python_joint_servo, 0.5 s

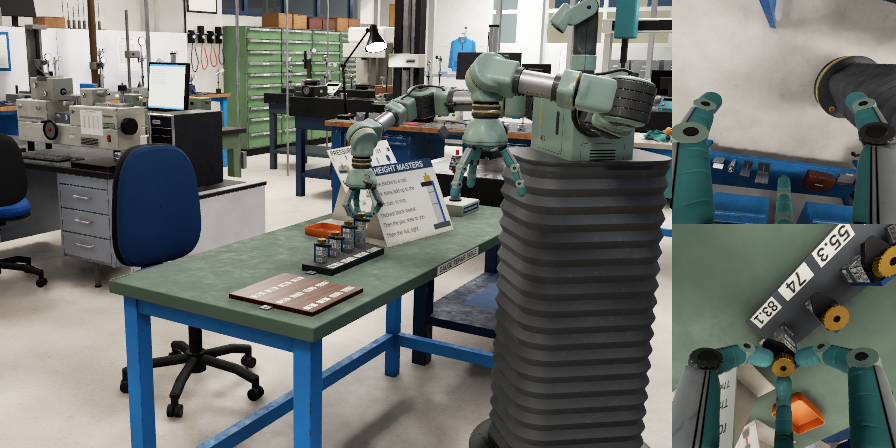R joints 91 34 -112 77 -108 82 -137, 578 -244 103, 0 0 -100, 91 -41 0, 28, tips 0 -21 132, 19 11 133, -19 11 132. L joints 113 71 -101 106 -122 122 -97, 424 420 303, 0 0 -100, 0 -100 0, 142, tips 0 82 147, 71 -41 147, -71 -41 147. Torso joints 430. Base. Camera 947 2000 582, -13 -97 -22, -99 13 1
right.servo_j([1.585, 0.594, -1.949, 1.351, -1.889, 1.431, -2.389])
right.gripper.move(0.028)
right.move_thumb(0.000, -0.021, 0.132)
right.move_index(0.019, 0.011, 0.133)
right.move_middle(-0.019, 0.011, 0.132)
left.servo_j([1.974, 1.237, -1.762, 1.851, -2.126, 2.124, -1.688])
left.gripper.move(0.142)
left.move_thumb(0.000, 0.082, 0.147)
left.move_index(0.071, -0.041, 0.147)
left.move_middle(-0.071, -0.041, 0.147)
torso.move(0.430)
base.move(0.000, 0.000, 0.000)

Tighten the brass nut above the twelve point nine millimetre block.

right.servo_j([1.552, 0.601, -1.884, 1.348, -1.948, 1.485, -1.881])
right.gripper.move(0.006)
right.move_thumb(0.000, -0.014, 0.129)
right.move_index(0.008, 0.005, 0.127)
right.move_middle(-0.009, 0.005, 0.127)
left.servo_j([1.976, 1.237, -1.763, 1.850, -2.126, 2.126, -1.689])
